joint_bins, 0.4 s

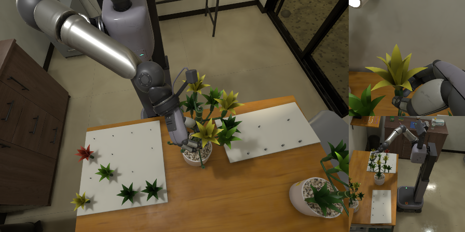R joints 140 1 49 87 103 28 -57, 561 180 382, 14 70 -70, 95 -30 -12, 7, tips 13 28 104, 21 48 105, 5 48 105, -9 36 47. Torso joints 838. Base. Camera 712 122 807, -48 -1 -88, 14 99 -9

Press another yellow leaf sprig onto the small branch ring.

123 122 123 125 121 122 136 0 129 135 126 128 126 127 127 125 127 128 128 128 128 128 128 128
